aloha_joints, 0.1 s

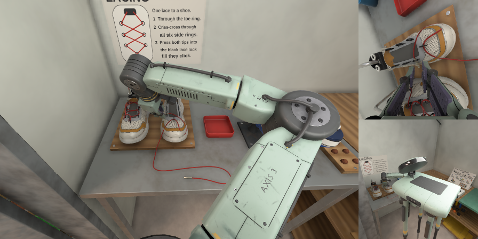R joints 68 107 -77 119 82 -90 -4, 729 -98 125, 41 -25 -87, -72 49 -49, 17. Torso joints 599. Base. Head -17 41. Camera 236 -25 516, 72 -22 -66, -29 -96 0
[1.185, 1.868, -1.345, 2.075, 1.434, -1.568, -0.062, 0.14, 0.599, 0.000, 0.000, 0.000, -0.299, 0.722]

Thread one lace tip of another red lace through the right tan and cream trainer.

[1.214, 1.866, -1.383, 2.151, 1.320, -1.509, -0.005, 0.14, 0.600, 0.000, 0.000, 0.000, -0.298, 0.721]
